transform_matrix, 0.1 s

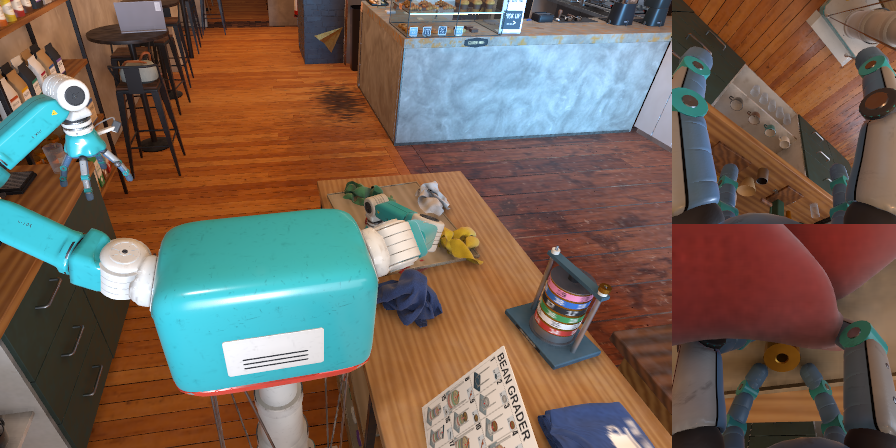R 523 -398 21, 0 0 -100, -65 76 0, 44, tips 0 -28 123, 29 0 123, 0 29 123, -29 0 123. L 333 375 522, 0 0 -100, 0 -100 0, 126, tips 0 73 123, 73 0 123, 0 -73 123, -73 0 123. Base. Camera -686 9 1073, 79 -17 -59, -20 -98 2
right matrix: -0.759 -0.651 0.000 0.523 -0.651 0.759 0.001 -0.398 -0.001 0.001 -1.000 0.021; gripper: 0.044; thumb: 0.000 -0.028 0.123; index: 0.029 0.000 0.123; middle: 0.000 0.029 0.123; ring: -0.029 0.000 0.123
left matrix: 1.000 0.001 0.001 0.333 0.001 -1.000 -0.003 0.375 0.001 0.003 -1.000 0.522; gripper: 0.126; thumb: 0.000 0.073 0.123; index: 0.073 0.000 0.123; middle: 0.000 -0.073 0.123; ring: -0.073 0.000 0.123
base: 0.000 0.000 0.000

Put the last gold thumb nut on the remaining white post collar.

right matrix: -0.759 -0.651 0.001 0.523 -0.651 0.759 0.002 -0.398 -0.002 0.001 -1.000 0.021; gripper: 0.034; thumb: 0.000 -0.021 0.123; index: 0.021 0.000 0.123; middle: 0.000 0.022 0.123; ring: -0.022 0.000 0.123
left matrix: 1.000 0.001 0.001 0.333 0.001 -1.000 -0.002 0.375 0.001 0.002 -1.000 0.522
